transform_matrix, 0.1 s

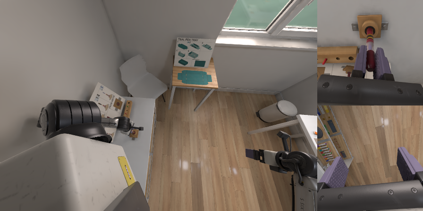R 606 -191 397, 9 15 -98, 78 -63 -2, 94. L 88 307 144, 0 0 -100, -73 -68 0, 16. Base. Head 60 65. Camera 190 52 954, 21 36 -91, 87 -50 0
right matrix: 0.623 0.777 0.093 0.606 0.763 -0.629 0.147 -0.191 0.173 -0.021 -0.985 0.397; gripper: 0.094
left matrix: 0.684 -0.729 -0.003 0.088 -0.729 -0.684 -0.004 0.307 0.000 0.005 -1.000 0.144; gripper: 0.016
base: 0.000 0.000 0.000
head: 1.046 1.136

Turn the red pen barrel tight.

left matrix: 0.674 -0.738 -0.003 0.088 -0.738 -0.674 -0.003 0.307 0.000 0.005 -1.000 0.144; gripper: 0.009
